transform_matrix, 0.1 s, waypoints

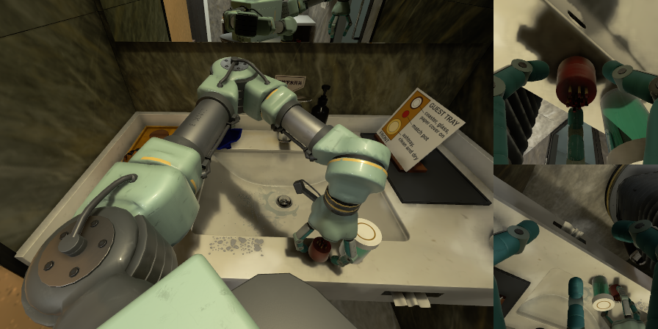R 458 -205 215, 1 0 -100, -78 63 -1, 79, tips 0 -48 147, 41 23 146, -41 24 147. L 364 130 37, 0 0 -100, 90 43 0, 59, tips 0 38 147, 33 -19 146, -32 -19 147. Base. Head 48 42. Camera 82 62 495, 50 55 -67, 74 -67 0
right matrix: -0.626 -0.780 0.009 0.458 -0.780 0.626 -0.002 -0.205 -0.004 -0.008 -1.000 0.215; gripper: 0.079; thumb: 0.000 -0.048 0.147; index: 0.041 0.023 0.146; middle: -0.041 0.024 0.147
left matrix: -0.428 0.904 -0.003 0.364 0.904 0.428 -0.002 0.130 -0.001 -0.003 -1.000 0.037; gripper: 0.059; thumb: 0.000 0.038 0.147; index: 0.033 -0.019 0.146; middle: -0.032 -0.019 0.147
base: 0.000 0.000 0.000
head: 0.837 0.732

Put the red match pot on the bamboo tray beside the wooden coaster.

right matrix: -0.633 -0.774 -0.001 0.459 -0.774 0.633 -0.002 -0.205 0.002 0.000 -1.000 0.215; gripper: 0.080; index: 0.041 0.024 0.146; middle: -0.042 0.025 0.147
left matrix: -0.442 0.897 0.000 0.364 0.897 0.442 -0.005 0.130 -0.004 -0.002 -1.000 0.034; gripper: 0.060; thumb: 0.000 0.039 0.146; index: 0.033 -0.020 0.147; middle: -0.033 -0.019 0.147
base: 0.000 0.000 -0.001
head: 0.831 0.732
